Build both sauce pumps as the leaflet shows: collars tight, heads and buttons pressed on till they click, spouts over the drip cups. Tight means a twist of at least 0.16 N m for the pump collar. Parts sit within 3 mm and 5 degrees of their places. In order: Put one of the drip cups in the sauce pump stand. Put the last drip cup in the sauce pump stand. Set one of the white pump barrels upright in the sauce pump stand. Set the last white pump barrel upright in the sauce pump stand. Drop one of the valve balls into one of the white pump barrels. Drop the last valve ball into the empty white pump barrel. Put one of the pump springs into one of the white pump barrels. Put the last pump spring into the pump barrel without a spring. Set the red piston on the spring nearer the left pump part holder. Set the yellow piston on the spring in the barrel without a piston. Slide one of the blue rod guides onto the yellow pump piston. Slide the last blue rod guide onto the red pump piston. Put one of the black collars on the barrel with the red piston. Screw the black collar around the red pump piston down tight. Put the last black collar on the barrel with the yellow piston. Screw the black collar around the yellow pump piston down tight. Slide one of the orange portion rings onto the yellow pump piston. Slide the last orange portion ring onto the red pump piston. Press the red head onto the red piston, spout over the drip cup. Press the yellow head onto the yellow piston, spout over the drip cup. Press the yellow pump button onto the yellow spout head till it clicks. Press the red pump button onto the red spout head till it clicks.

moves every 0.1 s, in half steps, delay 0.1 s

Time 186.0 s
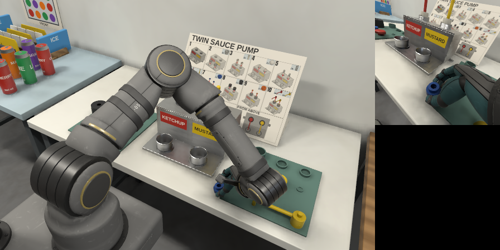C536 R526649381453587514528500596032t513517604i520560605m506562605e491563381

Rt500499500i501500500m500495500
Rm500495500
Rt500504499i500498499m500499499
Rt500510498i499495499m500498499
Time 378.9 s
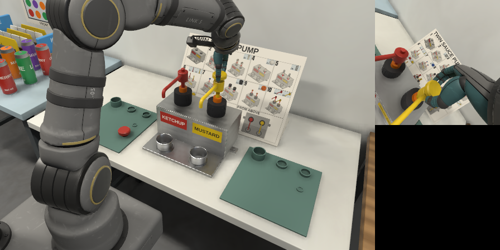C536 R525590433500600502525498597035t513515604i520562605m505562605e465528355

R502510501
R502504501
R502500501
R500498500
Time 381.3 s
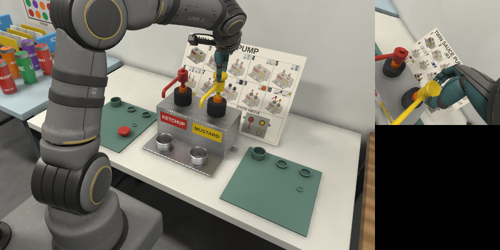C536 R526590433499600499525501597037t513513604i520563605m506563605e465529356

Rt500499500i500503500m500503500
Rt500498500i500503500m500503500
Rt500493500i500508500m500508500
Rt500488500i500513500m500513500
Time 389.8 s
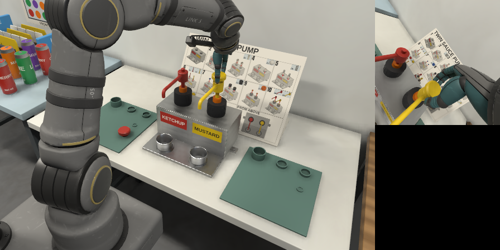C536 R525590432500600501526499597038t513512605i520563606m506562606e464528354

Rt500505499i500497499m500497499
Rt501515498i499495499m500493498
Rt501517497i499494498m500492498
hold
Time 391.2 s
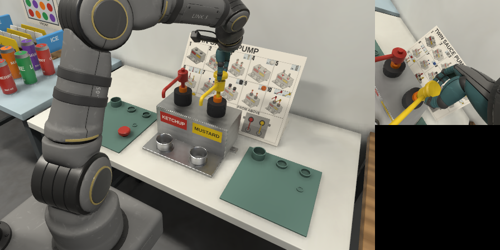C536 R526590434495600495525506597035t513513604i520561605m505560605e467531359

R497504492505500497500
R497504492t501520496
Rm500491497
Rm500490497
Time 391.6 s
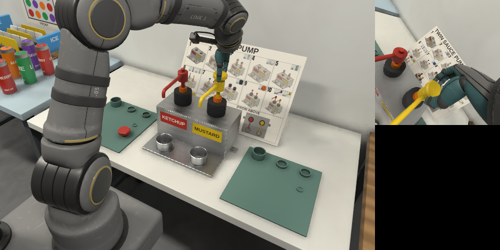C536 R526590434497600497526504597035t513513604i520561605m505560605e466530358

R500504500t501521496i498489498
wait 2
Rt501516497i499492498m500493498
Rt500505500i500497500m500498500
Rt500499500i500501500m500501500
Rt500499500i500501500m500501500
Rt500499500i500502500m500502500
Rt500498500i500503500m500503500
Rt500495500i500507500m500507500
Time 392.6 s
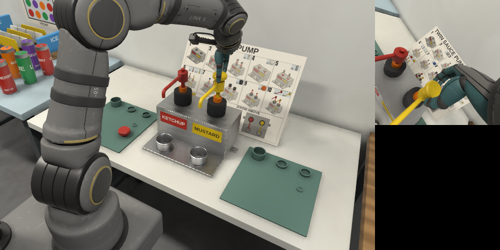C536 R526590433497600497526504597040t513510605i520563606m505562605e466530357

Rt500491500i500512500m500512500
Rt500487500i500515500m500516500
Rt500489500i500513500m500514500
Rt500494500
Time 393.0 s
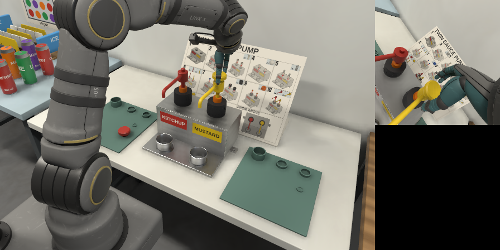C536 R526590433497600497526504597066t513499605i520577606m505577605e466530357

Rt500499500
hold
hold
R497500497503500497500t500504500i500496500m500495500
R494498495505500494500t500509500i500490500
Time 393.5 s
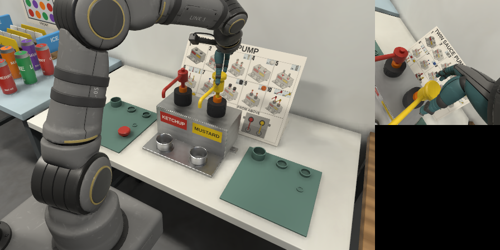C536 R526590433497600497526504597073t513496605i520582606m505582605e466530357

R494498495505498494500t500509500m500495500
Rt500502499i500498499m500495500
R501502498501500498500t500502500i500499500m500495500
Rt500502500m500498500
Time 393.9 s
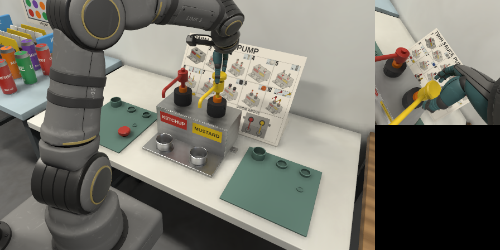C536 R525590433500600500525500597058t513504605i520574605m505576605e465528355

Rt500510500i500495500m500496500
Rt500503500i500496500m500496500
Rt500503500i500496500m500495500
Rt500503500i500495500m500495500
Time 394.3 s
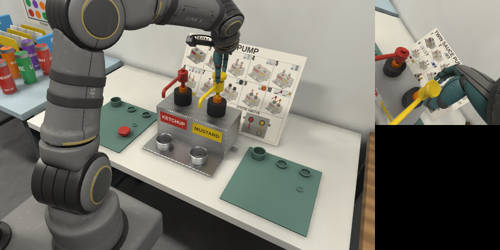C536 R525590433500600500525500597048t513510605i520570606m505571605e465528355

Rm500495500
Rt500503500i500495500m500495500
Rt500504500i500495500m500495500
Rt500504500i500494500m501495500
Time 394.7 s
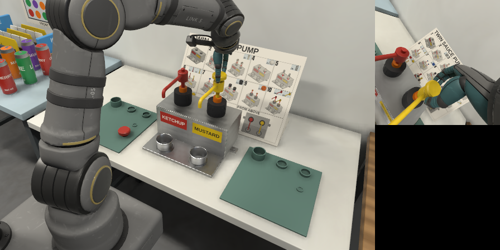C536 R525590433500600500525500597039t513513605i520565606m505565605e465528355

Rt500499500i500499500m501495500
Rt500505499i500497499m500498499
Rt501514498i499494499m500496499
Rt501521495i499491498m499493497
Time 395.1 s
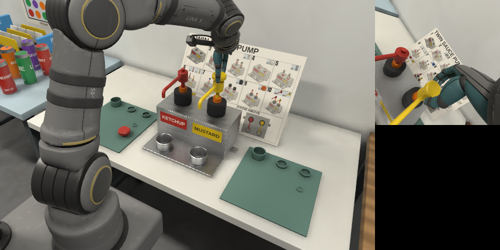C536 R525590433500600500525500597037t513512605i520562605m505562605e465528355

hold
Rt502520496i499489498m500490497
R500502500i499488498
hold
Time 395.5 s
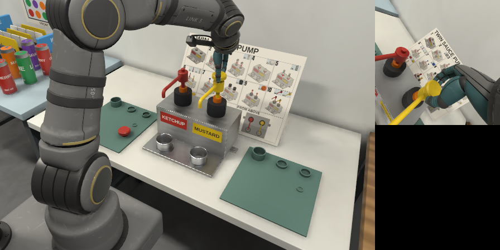C536 R525590433500600500525500597035t513515604i520563605m505562605e465528355

hold
R503504503499498502500
R506504505497496503500
R506504508495496503500
R506504508495496503500
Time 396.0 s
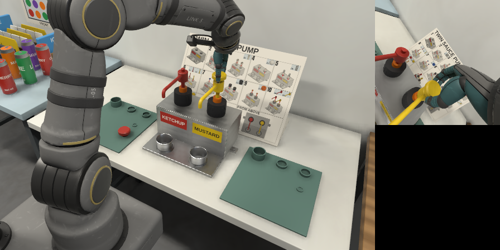C536 R525590433499600499524501597035t513514605i521562605m506561605e465529356

hold
hold
hold
Rt501516497i499492498m499494498
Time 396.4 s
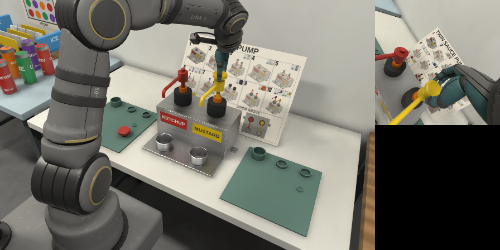C536 R526590434498600497523503597036t513513605i521562605m505562605e466530358

Rt500505500i500497500m500498500
Rt500499500i500501500m500501500
Rt500499500i500501500
Rt500499500i500502500m500502500
Rt500498500i500503500m500503500
Rt500495500i500507500m500506500
Rt500491500i500511500m500511500
Rt500487500i499514500m500515500
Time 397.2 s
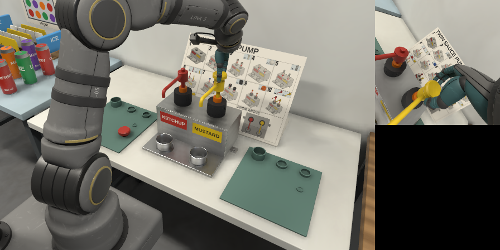C536 R526590434498600497523503597044t513510605i521566606m505566605e466530358

Rt500488500i499512500m500513500
Rt500493500m500508500
hold
hold
